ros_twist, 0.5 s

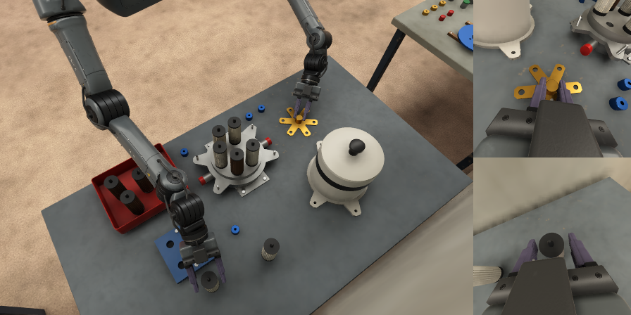R 783 -356 115, 74 -28 -61, -36 -93 0, 64. L 516 266 30, 44 -69 -57, -84 -54 0, 25. Base. Camera 913 -360 994, -38 30 -88, 63 78 -1

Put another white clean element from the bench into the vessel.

right_twist: {linear: {x: 0.001, y: 0.001, z: 0.000}, angular: {x: 0.00, y: 0.01, z: 0.00}}
right_gripper: {position: 0.024}
left_twist: {linear: {x: 0.000, y: 0.000, z: 0.000}, angular: {x: 0.00, y: 0.00, z: 0.00}}
left_gripper: {position: 0.000}
cmd_vel: {linear: {x: 0.000, y: 0.000}, angular: {z: 0.000}}
